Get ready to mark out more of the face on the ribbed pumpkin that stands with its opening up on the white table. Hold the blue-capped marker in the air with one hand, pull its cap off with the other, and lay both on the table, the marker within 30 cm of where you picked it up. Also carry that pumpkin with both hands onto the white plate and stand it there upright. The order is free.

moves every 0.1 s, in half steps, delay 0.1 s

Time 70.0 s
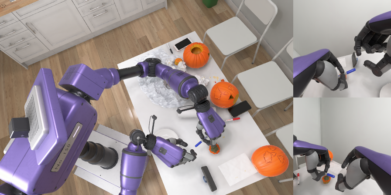C565 R511823301561578515559469425014t529553696i530611698m511576630r482570615l462568604e404805208 L535836315485596476438510578000t529435696i532408699m511421609r482424597l461427588e456817448

R531530528500508500500e527452529
R535532531498510500500e519468543
R534536527498508502500e508494549
R529532522500504502500e502506538 Lt504486493m500500501
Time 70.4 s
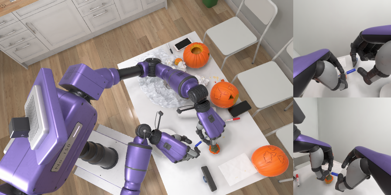C565 R519830307562578511553469421014t529553696i530611698m511576630r482570615l462568604e408798217 L535836315485596476438510578000t529435696i532408699m511421609r482424597l461427588e456817448

R524528515500502500500 Lt503488494
R516522509
R511518504 Li502508496
R506510501
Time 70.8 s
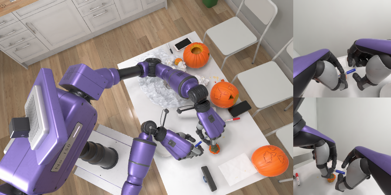C565 R524836309561578509552469421014t529553696i530611698m511576630r482570615l462568604e408800222 L535836315485596476438510578000t530435696i532408699m511421609r482424597l461427588e456817448

R504506499
hold
hold
hold
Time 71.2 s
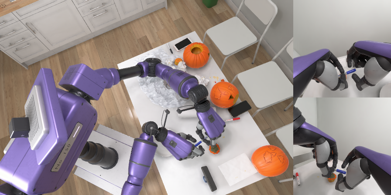C565 R525837309562578510553469421014t529553696i530611698m511576630r482570615l462568604e408800222 L535836315485596476438510578000t530435696i533408699m511421610r482424597l461427588e456817448

hold
R498498502t500504500i500496500
Rt500505500i500495500
Ri500495500
